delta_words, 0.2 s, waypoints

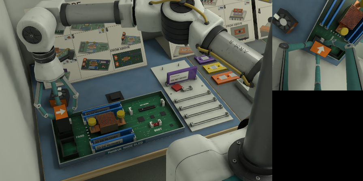R -251 647 636, 1 100 -1, 34 -2 -94, 38, tips 0 -24 198, 23 14 199, -22 13 199. Camera 1575, -1 66 75, 100 2 0

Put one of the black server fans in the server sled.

R down 8 tipaway 0 close 15t500510497i478491493m521491493
